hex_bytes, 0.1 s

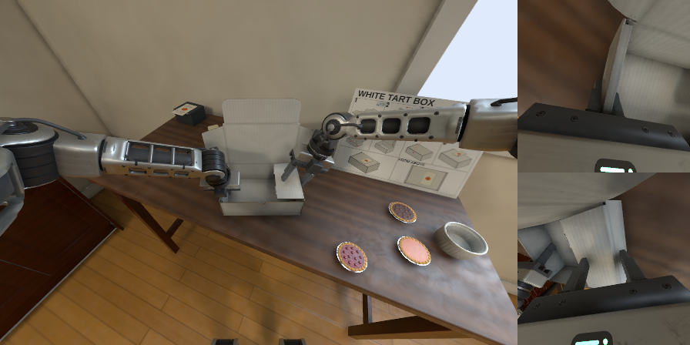R 112 410 368, -38 92 0, 92 38 1, 56. L -112 476 375, -1 93 36, 100 0 2, 9. Base. Head 0 46. Camera 495, 0 72 70, 100 0 0

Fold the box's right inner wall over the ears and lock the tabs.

8048188717558467EA6F0800800800800800800F54800800800800800
